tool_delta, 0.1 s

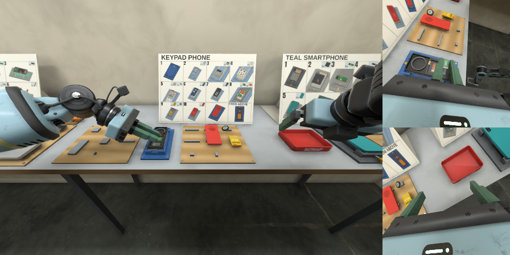R 318 208 279, 20 79 58, 95 0 -32, 110. L -118 258 318, 82 57 4, 5 0 -100, 14. Base. Head 0 35. Camera 317, 0 58 82, 100 0 0

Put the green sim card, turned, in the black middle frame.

R500500500 L491497497495500503498 B500500500 E499500
